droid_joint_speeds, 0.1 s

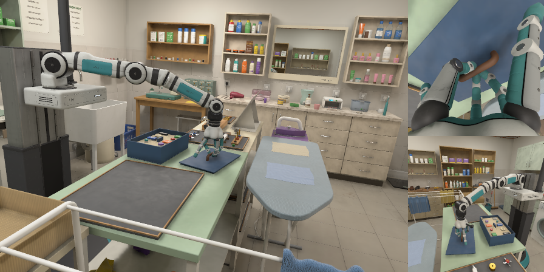R joints -21 86 29 0 65 34, 753 265 40, 0 -1 -100, 97 -23 1, 9, tips 0 -12 146, 106 -34 135, 7 11 146, -6 11 146, -109 -35 133. Torso joints 835. Base. Camera 1084 -1067 519, -26 93 -27, 95 29 7

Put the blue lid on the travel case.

[0.00, -0.03, 0.03, 0.00, 0.00, 0.00, 0.93, 0.000, 0.000, 0.000, -0.012, 0.002, 0.007, 0.000, 0.000, 0.000, 0.000, 0.000, 0.000, 0.019, 0.004, 0.016, 0.001, 0.000, 0.000, 0.00]
